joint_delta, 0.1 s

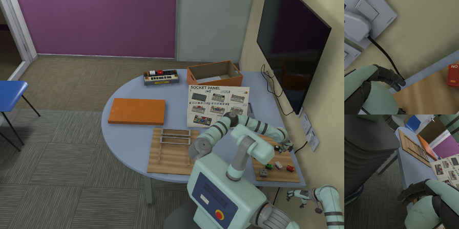R joints 35 67 -10 126 138 -104 -13, 377 -219 131, 0 0 -100, -17 99 0, 53, tips 13 6 105, 20 72 105, 5 72 106. L joints 97 37 -81 76 80 -66 69, 659 23 100, 0 3 -100, -94 33 1, 57, tips 13 -4 104, 20 -74 105, 5 -74 106. Torso joints 160. Base. Camera -588 -365 1419, 47 56 -68, 77 -63 2

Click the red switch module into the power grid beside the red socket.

R500500500500500500500501t500500500i500500500m501500500 L477479540461576570227501t500501500i500500500m500500500 B500500500
